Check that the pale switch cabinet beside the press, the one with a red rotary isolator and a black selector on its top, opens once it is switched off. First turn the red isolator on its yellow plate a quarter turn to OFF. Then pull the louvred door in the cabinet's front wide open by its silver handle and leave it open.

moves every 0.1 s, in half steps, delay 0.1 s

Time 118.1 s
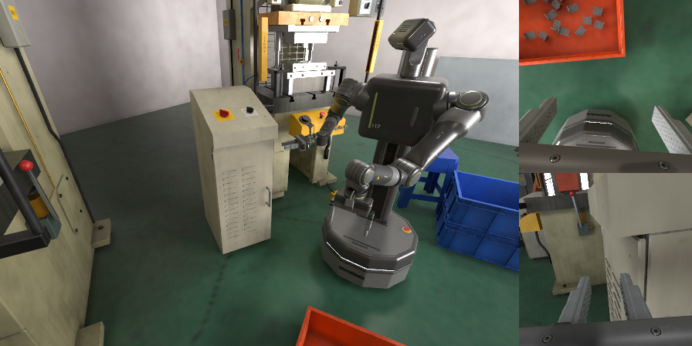C529 R530634556404509474473499596033e618610632 L575652417500600500418500557110e634617455

R504500501
hold
hold
hold
R502500500
R502506500e496508499 L504506501e500506500
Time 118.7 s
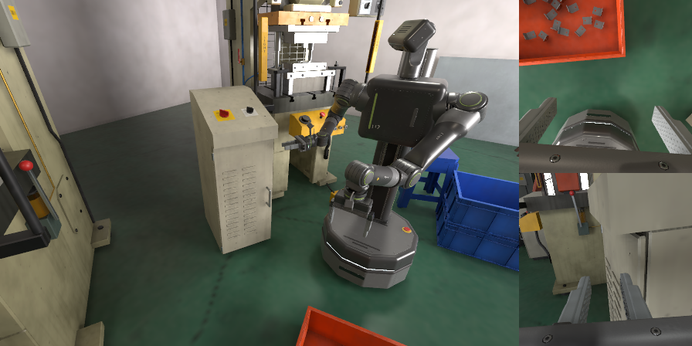C529 R530634556404509473473499596033e618611632 L575652417500600500418500557110e634618455

R502512500e496516499 L504514501e500514500
R502520500e496524499 L502520500e500522500
R502526500e496530499 L500526500e498528500
R502534500e496538499 L502534500e498534500
R502540500e498542498 L502540500e500540500
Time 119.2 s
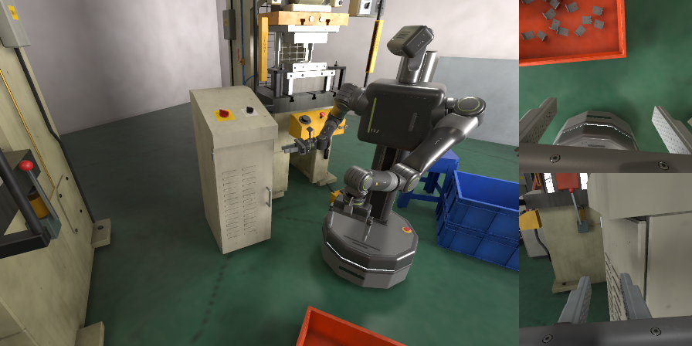C529 R530640556404509474473499596033e618615632 L575658417500600500418500557110e634622455

R502548500e503548496 L502548500e500542500
R502550500e505550495 L502550500e502544500
R502548500e503546496 L502548500e502544500
R502542500e498542500 L502542500e500540500
R502538500e498540502 L502538500e500540500
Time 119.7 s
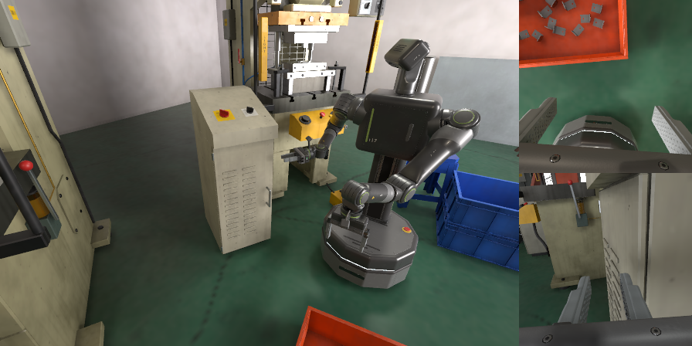C529 R530654556404509474473499596033e619628631 L575671417500600500418500557110e634634455

R502538500e498542500 L502538500e500540500
R502540500e498542500 L502540500e500540500
R502538500e498540502 L502538500e500540500
R502540500e498542500 L502540500e500540500
R502538500e498540500 L502538500e498540500
